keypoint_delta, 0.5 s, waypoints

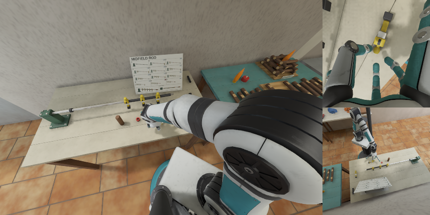R -31 670 322, 8 95 29, -24 30 -92, 42, tips 0 -29 147, 113 -37 129, 17 24 147, -17 23 147, -113 -36 129. Base. Camera 1563, 0 84 55, 100 0 0

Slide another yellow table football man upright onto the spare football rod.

R495511501497499505497502496t500500500i500500500m500501500r499501500l500500500 B500500500
